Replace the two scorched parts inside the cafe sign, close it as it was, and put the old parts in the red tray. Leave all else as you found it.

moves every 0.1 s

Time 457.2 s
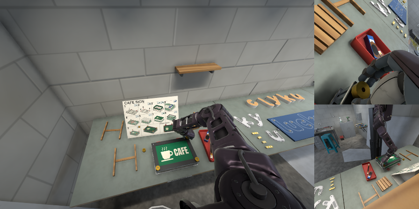C542 R558675355501600500598499521026t513520605i521557606m505560605r492535548l482535543e561579318 E472542

R499499500500444501500i499502500r500499504
R499499499501443501500l501498503e537493483
R499499499501444500500r500500503l501498503
R500499499501443500500r500500503l500499502
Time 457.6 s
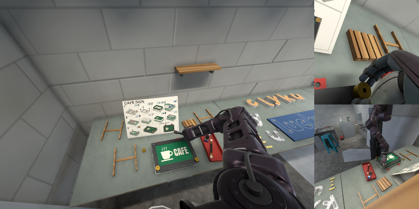C542 R557675355500600500551500586027t513520605i520559606m505560605r492534552l482533546e576576311 E472542

R500499499500444500500l500500502
R500500499500446500500
R500500500500449501500r500500502
R501500499500458501500l500500501
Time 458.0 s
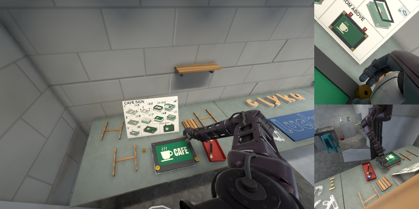C542 R556675355499600500475500597027t513520605i520559606m505560605r492534554l482533548e584575305 E472542

R501499499500469500500l500500501
R501499499500477499500l500500501
R501499500500482499500t500504500i500495500m500496500l500500502
R501499500500478500500t500505500i500494500m500495500
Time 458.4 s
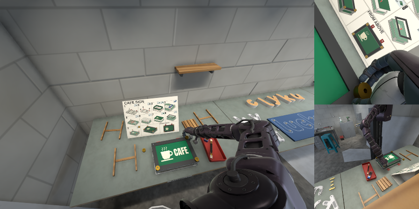C542 R557676355500600499438501578024t513521605i520557606m505558605r492534555l482533550e588580299 E472542

R500498500500470500500t500505500i500493500m500495500
R499498500501472501500t499500500i500493500m500499500
R498499500501482501500t500503499i499495499m500497499
R499499499500501500500t500509498i499495498m500496498r500500498l501500498
